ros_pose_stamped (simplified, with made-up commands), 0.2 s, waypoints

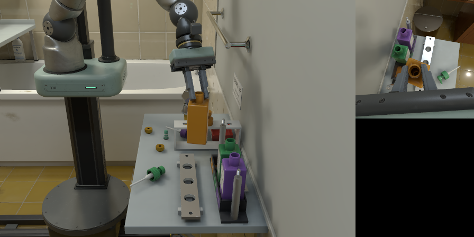R 506 484 243, 55 17 -82, 29 -96 0, 25. Camera 1324 417 572, -90 1 -44, 1 100 0
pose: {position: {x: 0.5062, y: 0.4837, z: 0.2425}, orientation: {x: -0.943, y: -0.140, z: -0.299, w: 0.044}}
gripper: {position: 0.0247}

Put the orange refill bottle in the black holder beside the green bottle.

pose: {position: {x: 0.5052, y: 0.5252, z: 0.2175}, orientation: {x: -0.934, y: -0.184, z: -0.300, w: 0.061}}
gripper: {position: 0.0157}
